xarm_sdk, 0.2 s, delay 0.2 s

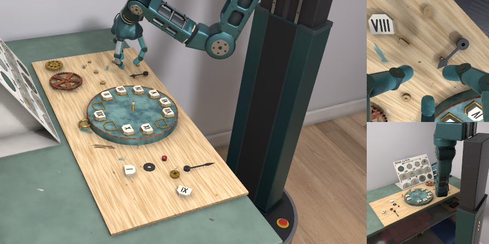R 298 -325 73, 1 1 -100, 15 99 1, 43, tips 0 -30 152, 26 15 152, -26 15 152. Base. Camera 1219 749 889, -61 -53 -60, -70 71 9
arm.set_servo_cartesian([298.4, -325.3, 72.6, 179.6, 0.4, 171.6])
arm.set_gripper_position(249)
arm.move_thumb(0.0, -29.9, 152.2)
arm.move_index(25.8, 14.9, 152.0)
arm.move_middle(-26.0, 15.0, 152.2)
base.move(0.0, 0.0, 0.0)

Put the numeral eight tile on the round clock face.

arm.set_servo_cartesian([260.4, -407.7, 51.1, 180.0, 0.3, 165.3])
arm.move_thumb(0.0, -30.0, 152.1)
arm.move_index(25.3, 14.7, 152.1)
arm.move_middle(-25.4, 14.8, 152.2)
